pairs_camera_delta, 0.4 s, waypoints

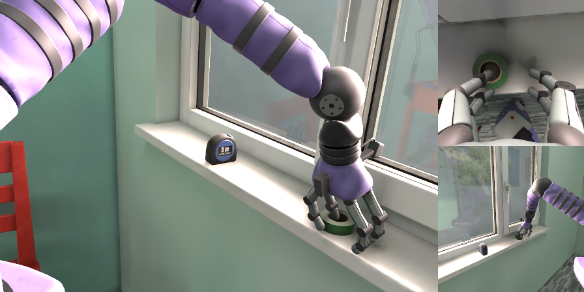R 213 141 696, 20 85 49, 56 31 -77, 61, tips 18 -39 147, 18 38 147, -18 39 146, -18 -39 146. Camera 379, 5 -94 -34

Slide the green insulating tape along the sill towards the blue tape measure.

position x=-11 y=-8 z=+18 rotation rx=+0.2 ry=+1.3 rz=-0.2 grip=+1 thumb thumb_x=+0 thumb_y=+0 thumb_z=+0 index index_x=+0 index_y=+0 index_z=+0 middle middle_x=+0 middle_y=+0 middle_z=+1 ring ring_x=+0 ring_y=+0 ring_z=+1
